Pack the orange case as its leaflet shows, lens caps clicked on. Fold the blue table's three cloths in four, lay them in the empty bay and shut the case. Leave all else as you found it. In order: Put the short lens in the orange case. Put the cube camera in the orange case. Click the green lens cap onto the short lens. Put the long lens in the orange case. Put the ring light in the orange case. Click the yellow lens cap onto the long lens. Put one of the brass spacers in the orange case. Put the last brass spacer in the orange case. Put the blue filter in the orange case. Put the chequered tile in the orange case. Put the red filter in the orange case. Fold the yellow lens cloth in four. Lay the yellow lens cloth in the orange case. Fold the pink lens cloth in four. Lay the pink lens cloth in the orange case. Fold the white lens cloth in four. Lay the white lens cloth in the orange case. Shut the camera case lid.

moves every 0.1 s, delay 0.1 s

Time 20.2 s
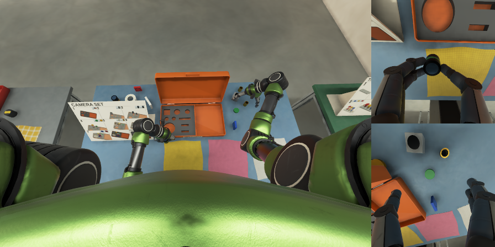C569 R596700365500600500596500470126t500425646i512574647m488574647e573646282 L469708302500600500600500496026t500521645i512478647m488479646e440650217 E500569

R510499477500501500500 L508499482500501500500 B513504504
R509499480 L507500484 B512504504
R508499481 L506500485500501500500 B510504504
R507499483500501500500 L505499486 B509503503
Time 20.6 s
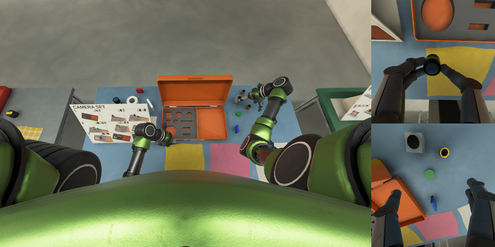C569 R598701357500600500595500469126t500425646i512574647m488574647e570649277 L470709296500600500600500495026t500521645i512478647m488479646e435649213 E500569

R505499485 L504499488 B507502502
R505499487 L504499490 B506502501
R504500491 L503500493500501500500 B504501501
R502500494 L502500495 B503500501
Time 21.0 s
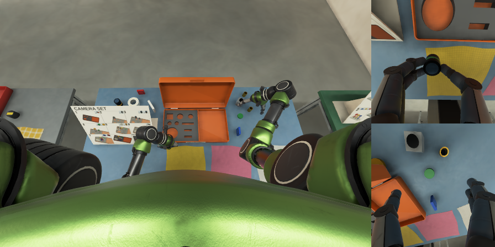C569 R598700354500600500595500467126t500425646i512574647m488574647e568649276 L470708296500600500600500493026t500521645i512478647m488479646e431647213 E500569

hold
L500499498
R500499498 Lt500489497i500512496
hold
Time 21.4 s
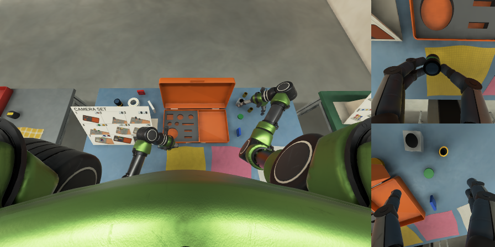C569 R599700353500600500595500467126t500425646i512574647m488574647e568649275 L471708295500600500600500492026t500521645i512478647m488479646e430647213 E500569

hold
hold
R499500502t500502500i500499500m500499500
R499502506500501500500t500505502i500496501m500496501
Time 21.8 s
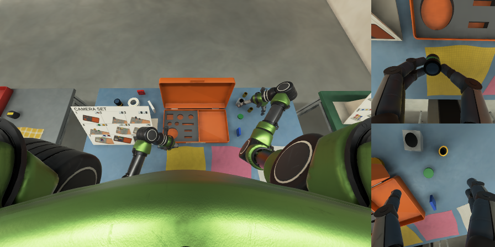C569 R599700353500600500595500467126t500425646i512574647m488574647e568649275 L471708295500600500600500492026t500522645i512478646m488480646e430647213 E500569

R498504511500502500500t500503500i500497500m500497500
R498505515t500504501i500497501m500497501
R497506517500503500500t500515503i500489503m500489503
R497506518t500504499i500494499m500494499
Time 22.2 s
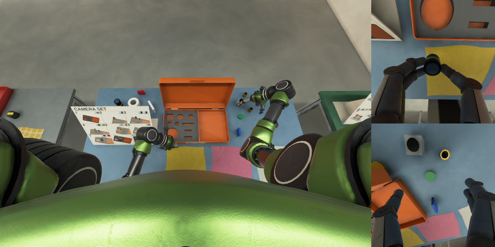C569 R598702357500600500594500466117t500433648i512568648m488568648e569648278 L470708295500600500600500492026t500522645i512478646m488480646e430647213 E500569

R498506519500503500500t500500498i500494498m500494498
R498507519500503500500t500500498i500499498m500499498
R498506519501503500500t500502499i500498499m500498499
R497507519501503500500t500507500i500496500m500496500
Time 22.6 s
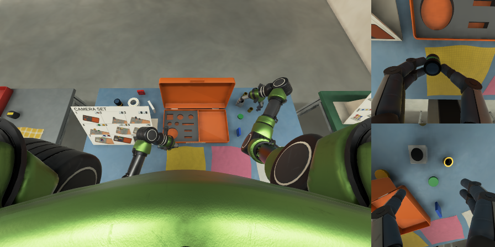C569 R598704363500600500593500462107t500437646i512561647m488561647e570646282 L471708295500600500600500492026t500522645i512479646m488480646e430647213 E500569

R497506519501503500500t500503500i500496500m500496500
R498506519500503499500t500507500i500495500m500495500
R498506519500503499500t500503500i500495500m500495500
R498506519500503500500t500507500i500492500m500492500
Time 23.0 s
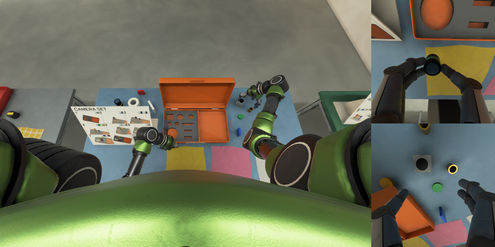C569 R598706369500600500591500460095t500443646i512556647m488556647e572644287 L470708295500600500600500492026t500522645i512478646m488480646e430647213 E500569

R497507519500503500500t500503500i500495500m500495500
R497506519501503500500t500507500i500492500m500492500
R497507519t500509500i500495500m500495500
R498506518501503500500t500510500i500495500m500495500
